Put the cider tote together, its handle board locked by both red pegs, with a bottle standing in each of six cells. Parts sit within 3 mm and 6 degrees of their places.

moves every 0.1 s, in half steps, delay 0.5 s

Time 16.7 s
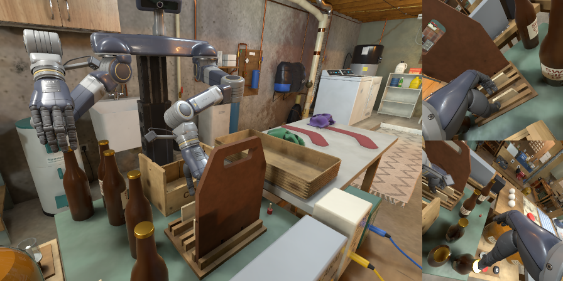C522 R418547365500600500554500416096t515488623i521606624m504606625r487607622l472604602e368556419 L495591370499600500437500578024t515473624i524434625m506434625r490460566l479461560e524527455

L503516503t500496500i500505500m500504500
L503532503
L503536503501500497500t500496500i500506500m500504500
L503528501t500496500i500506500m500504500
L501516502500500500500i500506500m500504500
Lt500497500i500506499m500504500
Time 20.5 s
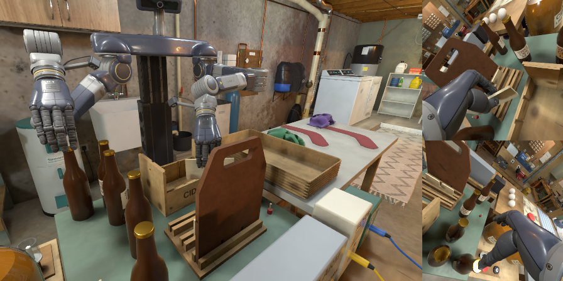C522 R418547365500600500554500416096t515488623i521606624m504606625r487607622l472604602e368556419 L496573390503600499499501600001t515463624i523448626m506447625r490457556l478458551e551519473

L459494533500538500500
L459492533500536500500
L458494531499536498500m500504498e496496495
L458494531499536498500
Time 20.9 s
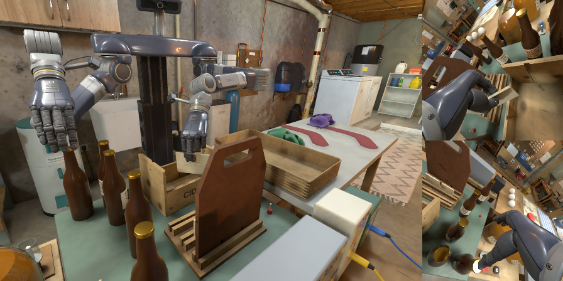C522 R418547365500600500554500416096t515488623i521606624m504606625r487607622l472604602e368556419 L486572397504600498530501595001t515463624i523448626m506447625r490457556l478458551e552518474

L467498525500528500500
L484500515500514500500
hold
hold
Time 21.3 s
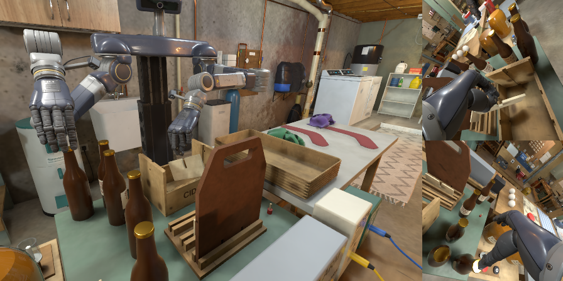C522 R419547365500600500554500416096t515488623i521606624m504606625r487607622l472604602e368556419 L478571402504600497553501585000t515457623i523451625m506450623r490457556l478458551e552519474

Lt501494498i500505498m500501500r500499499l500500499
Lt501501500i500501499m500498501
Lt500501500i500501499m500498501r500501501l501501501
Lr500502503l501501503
